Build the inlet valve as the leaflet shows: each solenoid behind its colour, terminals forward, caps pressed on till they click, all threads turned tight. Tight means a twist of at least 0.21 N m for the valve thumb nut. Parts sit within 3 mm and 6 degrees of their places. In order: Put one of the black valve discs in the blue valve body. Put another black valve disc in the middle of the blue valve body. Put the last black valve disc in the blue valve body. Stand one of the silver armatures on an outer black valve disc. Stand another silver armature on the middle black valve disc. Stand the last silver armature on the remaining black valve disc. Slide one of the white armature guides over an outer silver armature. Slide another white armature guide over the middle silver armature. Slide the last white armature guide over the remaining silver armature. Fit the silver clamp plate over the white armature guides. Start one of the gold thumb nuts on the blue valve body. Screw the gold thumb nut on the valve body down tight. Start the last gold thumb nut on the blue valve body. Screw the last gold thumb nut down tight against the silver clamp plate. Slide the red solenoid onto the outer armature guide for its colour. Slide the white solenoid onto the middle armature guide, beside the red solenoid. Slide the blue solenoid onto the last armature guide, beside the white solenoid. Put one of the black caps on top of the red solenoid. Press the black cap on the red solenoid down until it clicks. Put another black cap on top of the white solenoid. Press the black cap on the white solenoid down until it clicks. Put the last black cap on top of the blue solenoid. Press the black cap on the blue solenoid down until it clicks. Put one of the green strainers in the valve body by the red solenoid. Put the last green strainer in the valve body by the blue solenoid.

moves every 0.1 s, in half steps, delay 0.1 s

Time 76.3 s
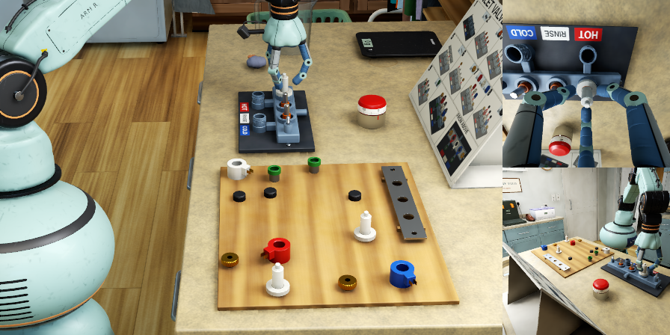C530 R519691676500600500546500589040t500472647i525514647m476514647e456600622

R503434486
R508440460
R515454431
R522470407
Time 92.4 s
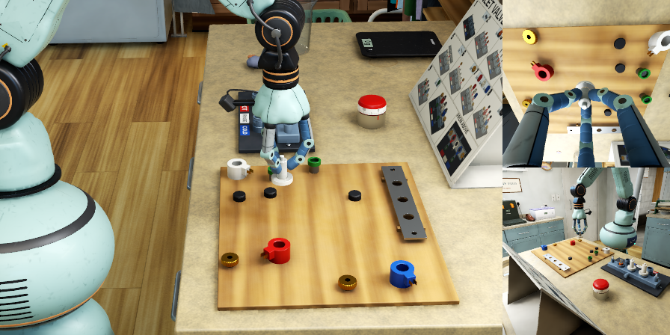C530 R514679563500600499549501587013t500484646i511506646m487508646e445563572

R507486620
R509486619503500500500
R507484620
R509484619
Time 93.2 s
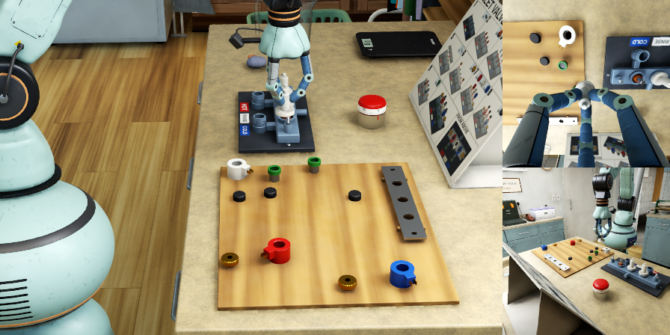C530 R517672615500600499549501587013t500484646i511506646m487508646e444567592

R506496613
R506506605
R506526579503500500500
R506544551
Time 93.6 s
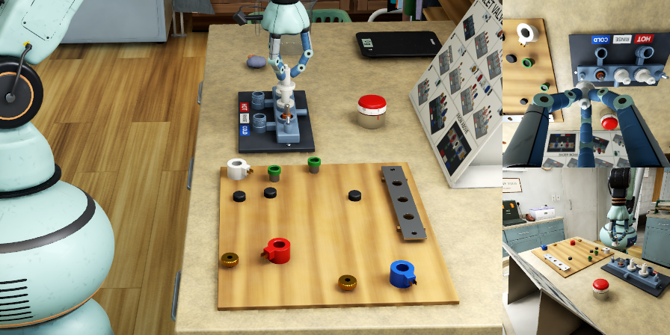C530 R518671640500600499549501587013t500484646i511506646m487508646e447574602

R504546524
R501538507
R500522500
Rm512492494
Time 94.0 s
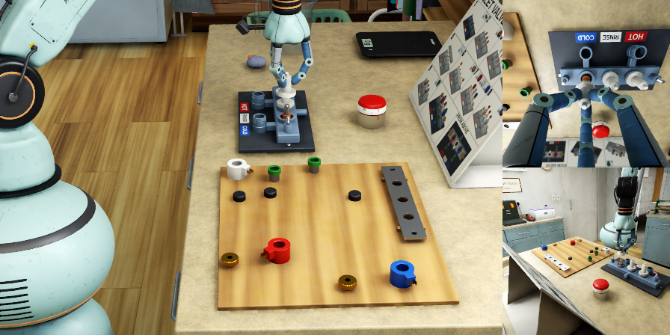C530 R519680647500600500549501587013t500484646i511506646m487508646e451580607

hold
hold
hold
hold
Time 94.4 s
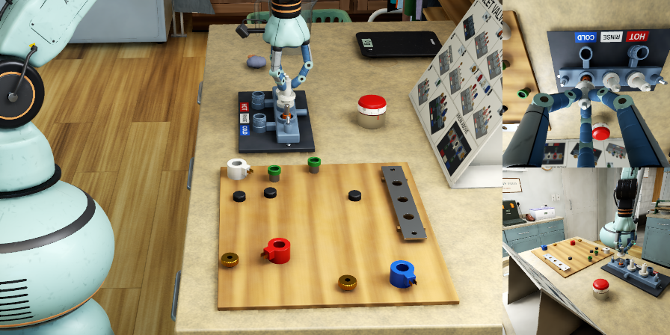C530 R519681647500600500549500587013t500484646i510506646m486507646e451580607

hold
R500512503
R500524506
R501530504
R501530501
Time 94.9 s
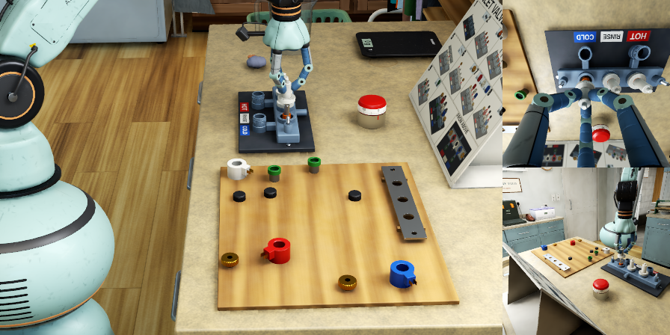C530 R519683648500600500549500587013t500484646i510506646m486507646e452581608

R500530500
R500528500
R500524500
R500518500
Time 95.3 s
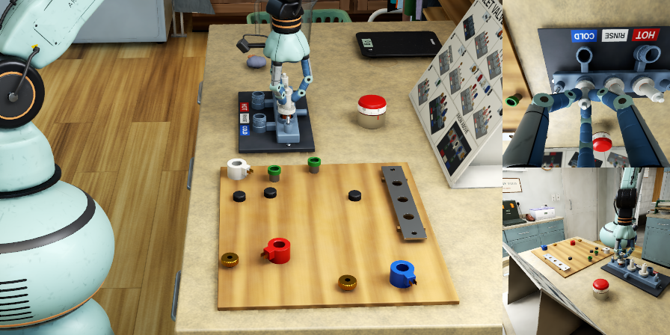C530 R519690648500600500549500587013t500484646i510506646m486507646e454584609

R500510500
hold
hold
Rt500508497i491495495m509494495
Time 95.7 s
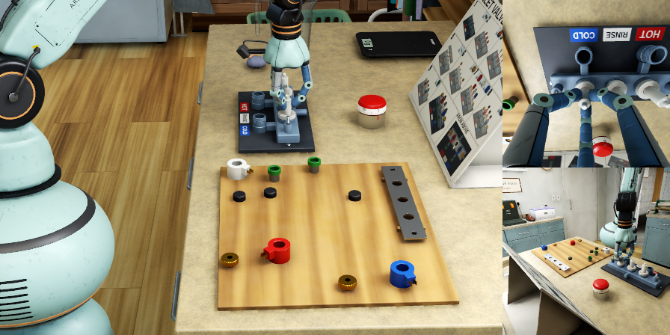C530 R519692648500600500549500587014t500484646i511506647m486508646e454585610

Rt500503499i497498499m503498499
Rt500499500i501501500m499501500
Rt500497500i503502500m497502500
Rt500495500i504502500m496502500
R500498500t500482500i518511500m485509500
R500482500t500474500i526515500m478513500
R501464499t500479500i522513500m481511500
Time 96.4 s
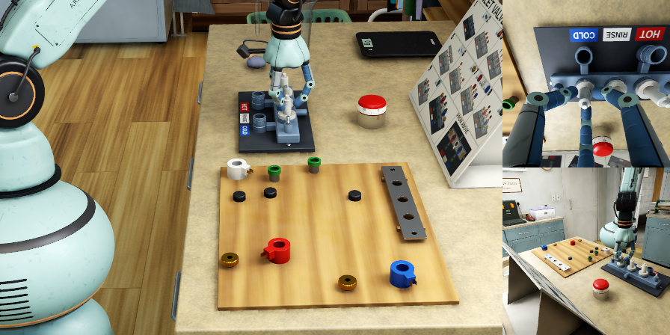C530 R519692648500600500549500587034t500473646i520512647m478513647e454585610

R501444496t500489500
R507434490500502500500
R521442470500508500500
R535462448500516500500
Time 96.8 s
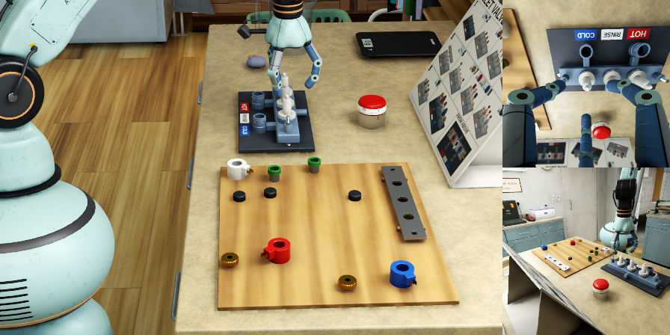C530 R520679646500600500551500586070t500456646i538522647m463521647e452581607

R552484425500526500500
R566502408500536500500
R569514402499542501500
R571516398499546501500
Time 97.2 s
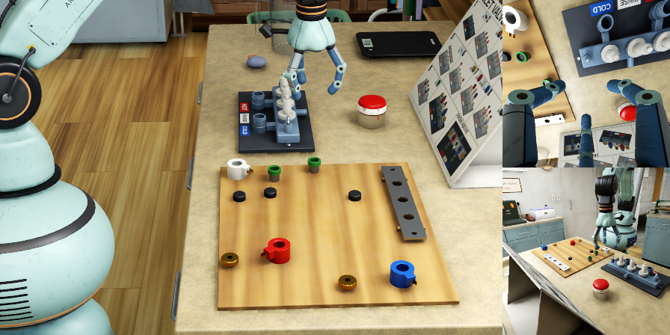C530 R533677629500600500569500573071t500456646i538522647m463522647e456580600

R569514399500546500500
R571512398499546499500
R569514399499544499500
R571516398499546499500
